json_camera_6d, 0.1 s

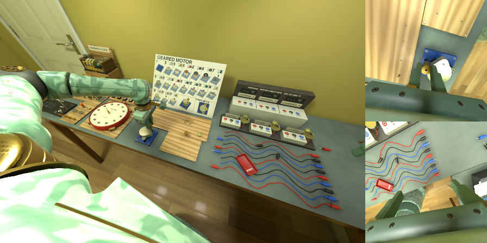R 526 104 308, 0 67 74, 87 37 -33, 110. L -167 17 619, 0 67 74, -31 71 -64, 20. Base. Camera 531, 0 -67 -74
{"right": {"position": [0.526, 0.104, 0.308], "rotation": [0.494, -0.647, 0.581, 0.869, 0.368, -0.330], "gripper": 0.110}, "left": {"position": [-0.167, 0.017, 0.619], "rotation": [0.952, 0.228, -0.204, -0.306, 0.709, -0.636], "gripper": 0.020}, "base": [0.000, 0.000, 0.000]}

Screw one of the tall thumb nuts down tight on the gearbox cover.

{"right": {"position": [0.526, 0.104, 0.308], "rotation": [0.494, -0.647, 0.581, 0.869, 0.368, -0.330], "gripper": 0.110}, "left": {"position": [-0.167, 0.016, 0.619], "rotation": [0.685, 0.543, -0.487, -0.729, 0.509, -0.457], "gripper": 0.000}, "base": [0.000, 0.000, 0.000]}
